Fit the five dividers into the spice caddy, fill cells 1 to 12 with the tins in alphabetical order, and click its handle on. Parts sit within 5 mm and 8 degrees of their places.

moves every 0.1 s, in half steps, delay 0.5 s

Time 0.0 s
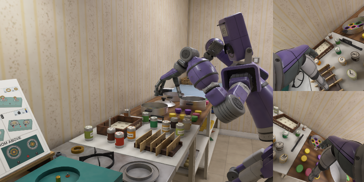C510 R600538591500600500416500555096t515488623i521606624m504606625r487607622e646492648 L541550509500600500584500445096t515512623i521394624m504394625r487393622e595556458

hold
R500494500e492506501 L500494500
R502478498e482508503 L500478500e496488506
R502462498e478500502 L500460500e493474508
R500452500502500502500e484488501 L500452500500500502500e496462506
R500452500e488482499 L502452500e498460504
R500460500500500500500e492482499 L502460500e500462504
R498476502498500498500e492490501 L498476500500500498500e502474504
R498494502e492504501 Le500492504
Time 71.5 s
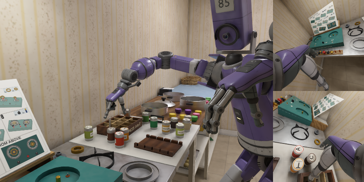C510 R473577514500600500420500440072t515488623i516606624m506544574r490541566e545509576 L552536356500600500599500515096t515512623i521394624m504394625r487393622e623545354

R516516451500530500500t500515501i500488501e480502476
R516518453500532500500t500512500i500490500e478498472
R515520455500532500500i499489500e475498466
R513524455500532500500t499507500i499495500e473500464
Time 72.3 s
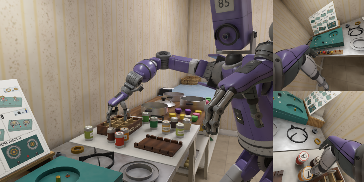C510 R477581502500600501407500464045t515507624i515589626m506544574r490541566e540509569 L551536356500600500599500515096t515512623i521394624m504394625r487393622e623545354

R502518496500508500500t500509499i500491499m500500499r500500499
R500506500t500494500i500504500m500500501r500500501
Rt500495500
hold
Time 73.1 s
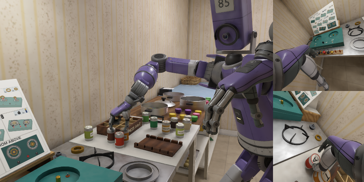C510 R479590494500600500401500486034t515514624i515581625m506544574r490540566e534513561 L551536356500600500599500515096t515512623i521394624m504394625r487393622e623545354

R500532502
R500534502
R500526500
R500514500
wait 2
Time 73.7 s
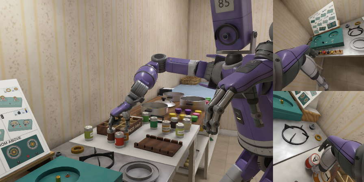C510 R479592495500600500401500487037t515511624i515582625m506544575r490540566e534515561 L552536356500600500599500515096t515512623i521394624m504394625r487393622e623545354

Rt500504500i500497500
Rt500506500i500495500
hold
Rt500504500i500495500
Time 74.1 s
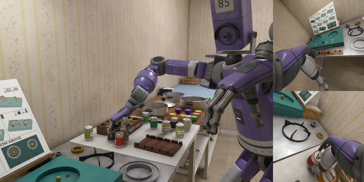C510 R479597495500600500401500486037t515511624i515582625m506544575r490540566e533517561 L551536356500600500599500515096t515512623i521394624m504394625r487393622e623545354

Rt500503500i500495500
Rt500503500i500495500
Rt500499500i499500500
Rt500506499i500494499m500500499r500500499
Rt500513498i501488498m500500497r500500497
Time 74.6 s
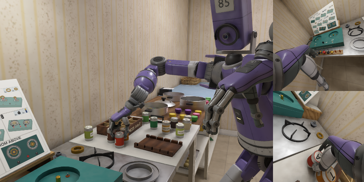C510 R479597495500600500401500486028t515517624i515576625m506544575r490540566e533517561 L551536356500600500599500515096t515512623i521394624m504394625r487393622e623545354

Rt501518497i502483496
R500496500t501516497m500500497r500500497e500490498
R500470502t501518497i502482496m500500497r500500497e504476502
R496438504m500500497r500500497e509464509
R487416509m500500497r500500497e515458515
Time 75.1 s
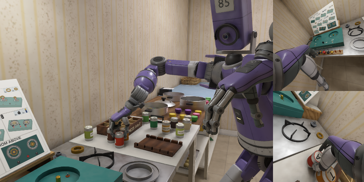C510 R479597495500600500401500486026t515518624i515574625m506544574r490540565e533517561 L551536356500600500599500515096t515512623i521394624m504394625r487393622e623545354

R475406516m500500497r500500497e515458513
R460412529e517464513
R447420540m500500497r500501497e513470509
R440438552e511486511
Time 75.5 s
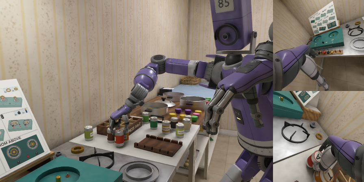C510 R478590495500600500401500486025t515519624i515573625m506544570r490540561e534513561 L551537356500600500599500515096t515512623i521394624m504394625r487393622e623545354

R435446561m500500497e509492511
R436466573m500501498r500501499e507504513
R442482582e507510515
R455502593e510514521
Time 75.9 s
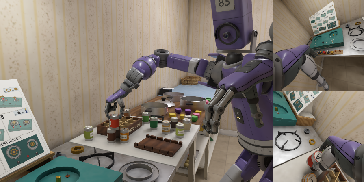C510 R470572501501600500401501486025t515519624i515573625m506544566r490541558e538505564 L551537356500600500599500515096t515512623i521394624m504394625r487393622e623545354

R469512594
R489528591
R503536587
R511544565
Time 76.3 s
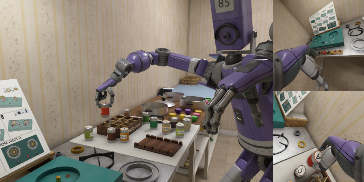C510 R457563517501600500401501486025t515519624i515573625m506545563r490542556e539505567 L551536356500600500599500515096t515512623i521394624m504394625r487393622e623545354

R511542541
R507526519
hold
hold
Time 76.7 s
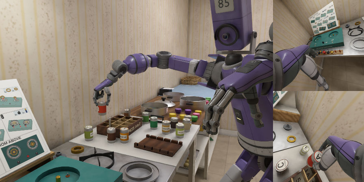C510 R453568537501600500401500486025t515519624i515573625m506545563r490542556e543510574 L551536356500600500599500515096t515512623i521394624m504394625r487393622e623545354

hold
R500500500
hold
hold
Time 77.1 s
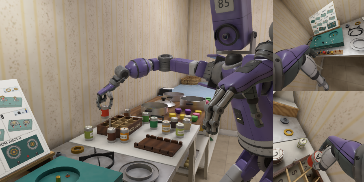C510 R455574542500600500401500486025t515519624i515573625m506545563r490542556e546513577 L551536356500600500599500515096t515512623i521394624m504394625r487393622e623545354

R500520498
R500538498500500498500e492508493
R500542498e494506494
R500534500
R500530500
R500526500
R500532500
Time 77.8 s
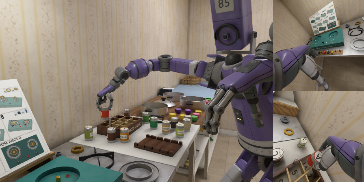C510 R455579542501600500401501486025t515519624i515573625m506545563r490542556e545515577 L552536356500600500599500515096t515512623i521394624m504394625r487393622e623545354

R500538500
R500538500
R500534500
R500518500
